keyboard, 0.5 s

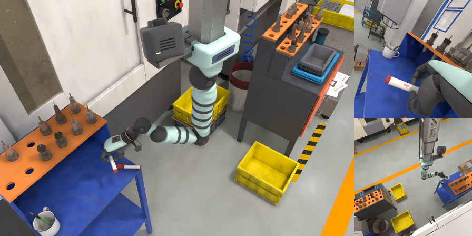R -311 1117 760, -24 96 -15, -94 -27 -19, 4, tips 15 32 108, 22 57 109, 5 45 63, -12 42 56, -28 39 51. Base. Camera 1241, -1 74 67, 100 1 0

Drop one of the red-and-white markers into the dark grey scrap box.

> d10 r7 w1 q1 j1 x4
